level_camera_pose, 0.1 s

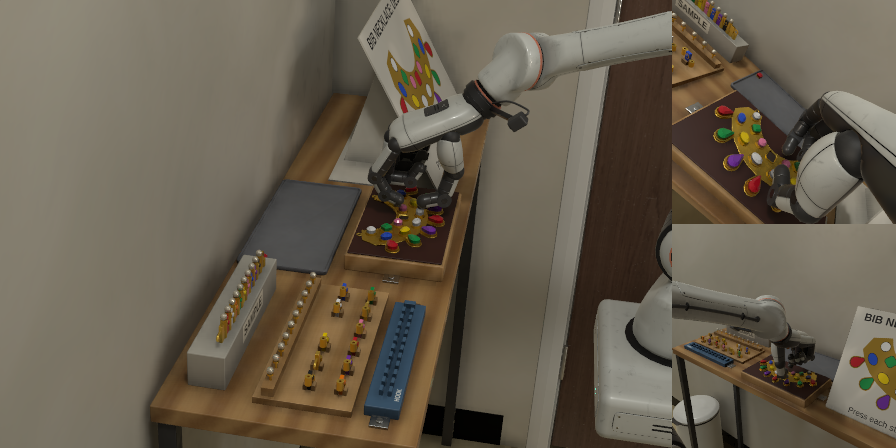R 145 789 1592, -11 99 0, -99 -11 1, 6, tips 24 47 154, 25 87 157, 9 62 105, -14 57 94, -31 56 84. Base. Camera 1685, 2 46 89, 100 -4 0
R536697648489599500401489501006t500500500i500500500m500500500r500500500l500500500 B500500500

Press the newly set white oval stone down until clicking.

R536699648488599500401488501006l501500499
